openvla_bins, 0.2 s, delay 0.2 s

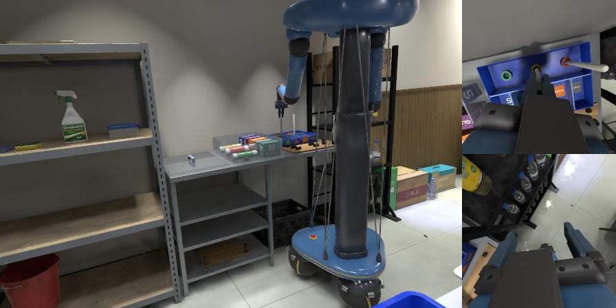R 1013 -345 1997, 25 78 57, 90 3 -44, 94. L 401 -306 2224, 6 86 51, 100 -7 0, 13. Base. Camera 1234, -7 -97 -22

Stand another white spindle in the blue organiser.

128 128 128 128 128 128 255 128 131 129 128 128 128 0 128 128 128
